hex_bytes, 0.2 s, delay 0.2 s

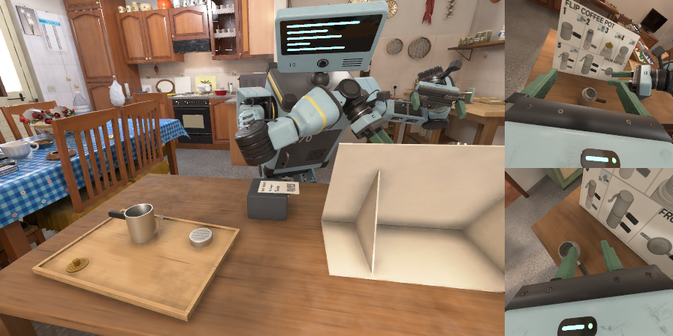R 380 221 653, 52 71 -48, -67 0 -74, 44. L 551 123 738, -38 38 -84, -93 -19 33, 110. Base. Camera 389, -1 37 93, 100 3 0

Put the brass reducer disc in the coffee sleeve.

745A307907AE7EF83798F800800800800800800000800800800
